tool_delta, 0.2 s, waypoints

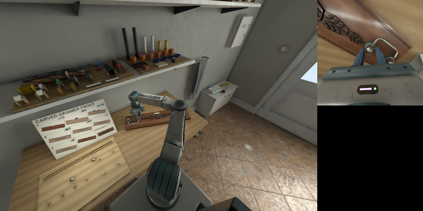R -185 709 642, 0 100 -1, -60 -1 -80, 32. Base. Camera 771, 0 67 75, 100 0 0

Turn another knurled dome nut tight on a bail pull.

R500500499500500502478 B500500500
